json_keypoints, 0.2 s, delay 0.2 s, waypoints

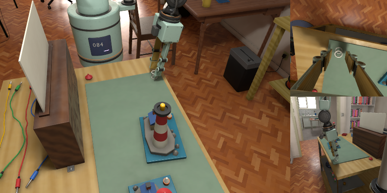R 478 222 66, 1 -21 -98, 100 6 -1, 50. Camera 1282 -59 696, -69 20 -69, 27 96 0
{"arm": {"points": [477.0, 246.4, 183.7, 442.8, 219.4, 66.5, 512.9, 223.8, 66.1]}}

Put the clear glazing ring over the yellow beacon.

{"arm": {"points": [476.4, 243.9, 167.4, 442.7, 216.9, 50.0, 512.7, 221.8, 49.8]}}
